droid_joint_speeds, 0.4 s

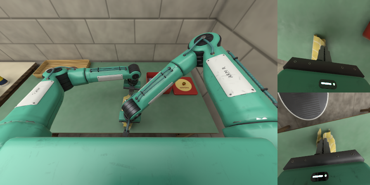R joints 94 3 -120 125 67 -58 129, 312 64 90, 4 16 -99, 0 99 16, 2. L joints 74 22 -91 98 74 -95 -103, 527 63 91, -5 17 -98, 0 -99 -17, 2. Torso joints 684. Base. Head 0 54. Camera 129 1 665, 58 0 -81, 0 -100 0

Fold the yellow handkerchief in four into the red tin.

[-0.14, 0.30, -0.15, 0.16, -0.48, 0.15, 0.07, 0.96, 0.00, -0.29, -0.14, -0.25, -0.03, -0.08, 0.09, 1.00, -0.002, 0.000, 0.000, 0.000, 0.00, 0.00]
